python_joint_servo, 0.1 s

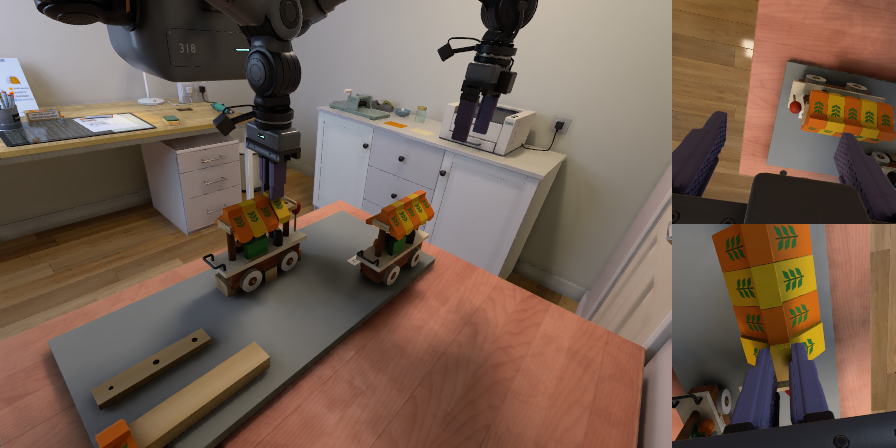R joints 110 21 -116 120 -66 8 97, 378 -83 205, 0 -1 -100, -100 0 0, 15. L joints 120 22 -129 71 -74 35 135, 604 238 331, 0 0 -100, 0 -100 0, 94. Torso joints 620. Base. Camera 839 -454 486, -54 67 -51, 74 66 9
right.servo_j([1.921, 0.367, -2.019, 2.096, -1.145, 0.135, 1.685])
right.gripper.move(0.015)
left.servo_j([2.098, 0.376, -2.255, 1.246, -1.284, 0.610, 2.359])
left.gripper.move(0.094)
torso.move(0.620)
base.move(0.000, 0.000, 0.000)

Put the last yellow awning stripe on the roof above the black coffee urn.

right.servo_j([1.896, 0.364, -2.033, 2.092, -1.136, 0.106, 1.682])
right.gripper.move(0.000)
left.servo_j([2.099, 0.377, -2.255, 1.248, -1.284, 0.609, 2.360])
